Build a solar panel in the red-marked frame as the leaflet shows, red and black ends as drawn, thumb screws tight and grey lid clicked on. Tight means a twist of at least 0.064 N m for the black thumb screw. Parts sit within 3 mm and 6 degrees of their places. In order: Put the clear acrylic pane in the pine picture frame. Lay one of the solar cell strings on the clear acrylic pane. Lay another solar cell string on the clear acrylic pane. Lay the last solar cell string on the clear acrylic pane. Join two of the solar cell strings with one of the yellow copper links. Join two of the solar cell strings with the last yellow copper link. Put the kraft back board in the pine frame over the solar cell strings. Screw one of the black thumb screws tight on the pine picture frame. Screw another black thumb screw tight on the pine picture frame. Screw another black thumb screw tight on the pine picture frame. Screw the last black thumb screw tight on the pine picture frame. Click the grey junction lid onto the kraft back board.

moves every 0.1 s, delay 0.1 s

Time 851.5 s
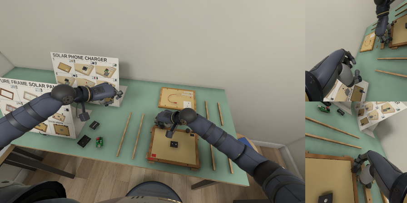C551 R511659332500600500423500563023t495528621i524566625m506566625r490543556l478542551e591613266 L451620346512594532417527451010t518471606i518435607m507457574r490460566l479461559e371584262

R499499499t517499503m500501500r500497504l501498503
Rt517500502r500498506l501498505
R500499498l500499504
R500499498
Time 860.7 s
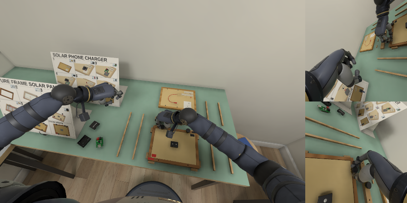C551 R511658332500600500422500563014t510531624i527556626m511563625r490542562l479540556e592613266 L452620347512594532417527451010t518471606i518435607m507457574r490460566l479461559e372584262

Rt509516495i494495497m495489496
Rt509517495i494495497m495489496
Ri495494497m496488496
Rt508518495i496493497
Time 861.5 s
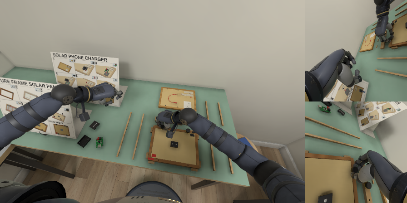C551 R511658332500600500422500563017t518530625i519564626m501560626r490542562l479540556e592613267 L452620347512594532417527451010t518471606i518435607m507457574r490460566l479461559e372584262

Rt498496500i505500500m502505500
Rt490496500i509495500m508506500
Rt486498500i510491500m512506500
Rt489501500i506492500m510503500
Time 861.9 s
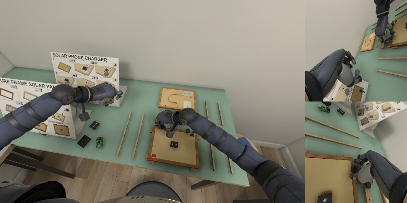C551 R512658332500600500422500563024t516525625i528563626m505566626r490542562l479540556e592613266 L452620347512594532417527451010t518471606i518435607m507457574r490460566l479461559e372584262

Rt495507499i500492499m505497499
Rt502514497i495492498m500491498
Rt505518496i493491497m498488497
Rt508515497i495494498m497489497
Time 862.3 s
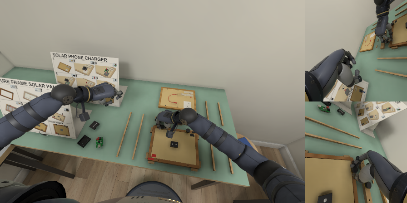C551 R511658332500600500422500563013t508531624i528555625m512563625r490542562l479540556e592613266 L452620347512594532417527451010t518471606i518435607m507457574r490460566l479461559e372584262

Ri496495498
Rt509515496i496495498
Ri495495497m496490496
Rt510516495i494496497m495489496
Ri494496497m495488496
R501500501500500500500t511516495i495495497m495488496
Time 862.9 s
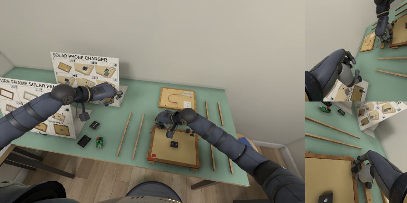C551 R511658332500600500422500563015t508531624i524558625m508564625r490542562l479540556e592613267 L452620347512594532417527451010t518471606i518435607m507457574r490460566l479461559e372584263

Rt512517495i495495497m496487496
Ri496495498m498487496
Rt510513497m499490497
Rt513506499i499500499m499494498
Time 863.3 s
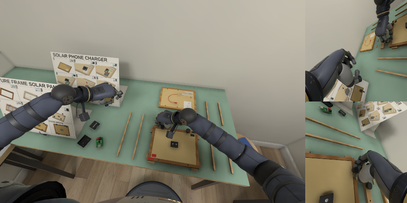C551 R511659331500600499421500562015t507531624i520560625m502562626r490542562l479540556e592613267 L452620347512594532417527451010t518471606i518435607m507457574r490460566l479461559e372584263

Rt515499500i501504500m497501500
Rt514497500i502505500m497503500
Rt507497500i503502500m499504500
Rt498497500i504499500m502505500
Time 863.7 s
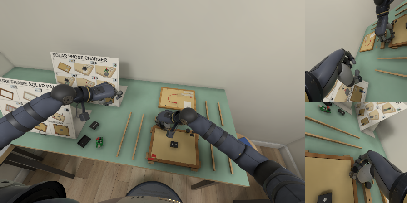C551 R512659332500600500422500563021t522528624i521566625m499562625r490542562l479540556e592613267 L452620347512594532417527451010t518471606i518435607m507457574r490460566l479461559e371584262

Rt494497500i505497500m505504500
Rt494498500i505497500m505503500
Rt501500500i499502500m499500500
Rt498500500i498505500m502503500r500498503l500499502
